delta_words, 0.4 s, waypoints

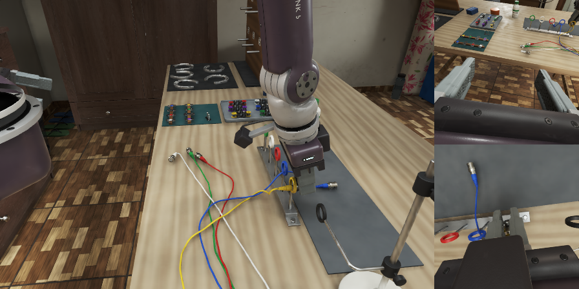R 158 349 445, 26 95 15, 10 13 -99, 13. L -410 248 661, 92 32 25, 22 11 -97, 94. Camera 423, -1 51 86, 100 1 0

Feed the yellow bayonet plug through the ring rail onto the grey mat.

R right 35 away 4 cw 2 close 13 L right 0
